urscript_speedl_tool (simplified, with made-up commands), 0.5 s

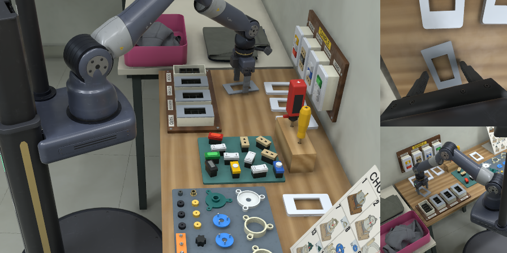R 203 919 1577, -1 100 0, 27 0 -96, 81. Base. Camera 943, 1 58 82, 100 -2 0

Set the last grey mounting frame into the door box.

speedl(in_tool([0.000, 0.001, 0.012, 0.00, 0.00, -0.02]), a=5)
rq_move(119)
set_base([0.000, 0.000, 0.000])
